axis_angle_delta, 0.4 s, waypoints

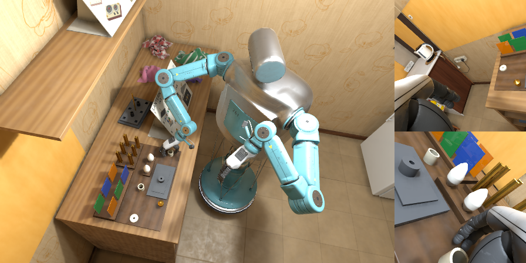R 407 -211 31, 0 0 -100, 89 -45 0, 49, tips 15 15 124, 24 79 125, 6 79 125. L 376 171 387, 0 0 -100, -100 0 0, 96, tips 15 12 123, 21 -106 124, 4 -106 125. Base. Camera 807 391 1271, -41 -41 -82, -77 63 7

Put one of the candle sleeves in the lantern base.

right position: 0.0 0.0 -0.1; gripper: 4.0; thumb: 0.0 0.5 0.0; index: 0.0 -0.5 0.0; middle: 0.0 -0.5 0.0
left position: 0.0 0.0 0.0
base: 0.0 0.0 0.0
